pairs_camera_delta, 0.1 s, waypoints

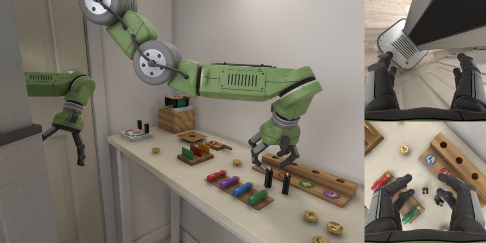R 250 104 687, 3 70 71, 100 3 -6, 52, tips 18 -34 147, 18 34 147, -18 34 147, -18 -33 147. L -398 113 764, -19 95 -24, -81 -29 -51, 126, tips 18 74 147, 18 -74 147, -18 -74 147, -18 74 147. Base. Camera 370, 1 -96 -27

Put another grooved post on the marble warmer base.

R: position x=-1 y=+11 z=+2 rotation rx=+0.1 ry=+0.0 rz=+0.2 grip=-17 thumb thumb_x=+0 thumb_y=+9 thumb_z=+1 index index_x=+0 index_y=-10 index_z=+0 middle middle_x=+0 middle_y=-11 middle_z=+0 ring ring_x=+0 ring_y=+11 ring_z=+0 | L: position x=+0 y=+0 z=+0 rotation rx=+0.0 ry=+0.1 rz=-0.1 | base forward=+0 left=+0 turn_left=+0.0
